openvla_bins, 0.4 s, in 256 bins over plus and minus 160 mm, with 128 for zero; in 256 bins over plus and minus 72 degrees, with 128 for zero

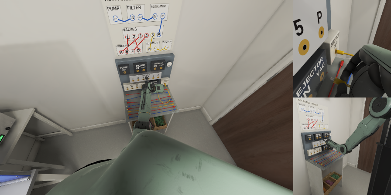R 104 -84 1033, -9 12 99, 99 -12 10, 0, tips 22 42 128, 25 66 130, 8 54 76, -14 51 68. Base. Head -65 52. Camera 1625, 0 -62 -79

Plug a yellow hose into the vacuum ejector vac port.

127 123 135 127 129 128 0 128 128 128 128 128 128 128 128 128 128 128 128 128 128 128 128 128
